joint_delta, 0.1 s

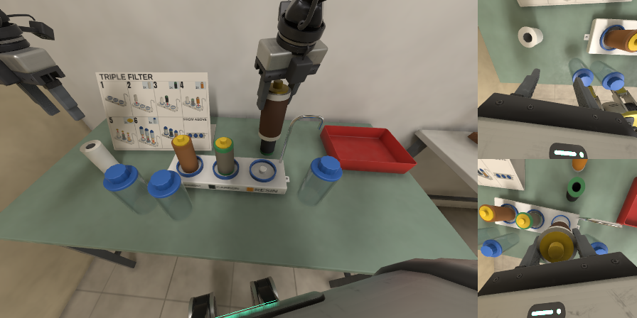R joints 131 44 -113 110 -73 78 54, 441 -170 305, 25 3 -97, 13 -99 0, 58. L joints 110 46 -97 73 -79 101 0, 518 307 292, 0 0 -100, -46 -89 0, 66. Torso joints 418. Base. Head -12 48. Camera 117 -17 489, 66 -14 -74, -21 -98 0

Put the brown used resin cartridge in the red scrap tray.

R544492529435555569455490 L499501500502500499501500 T501 B500500500
